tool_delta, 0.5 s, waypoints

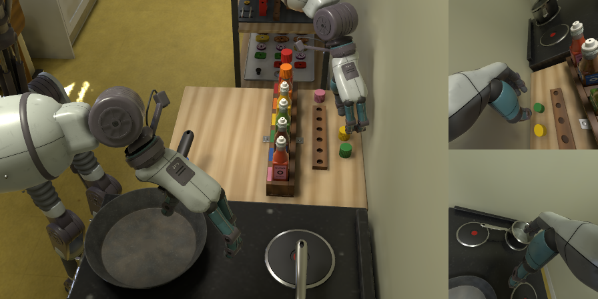R -85 761 570, 0 100 0, 83 0 -55, 119, tips 21 -14 152, 30 130 154, 6 130 155. L 269 952 1041, 10 99 4, -28 0 96, 45, tips 21 -25 153, 33 -90 155, 9 -91 154. Base. Camera 1084, -4 71 70, 100 5 0

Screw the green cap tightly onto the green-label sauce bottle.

R501501499500500500500i500500500m500500500 L503497568501499500501t500500500i500499500 B500500500
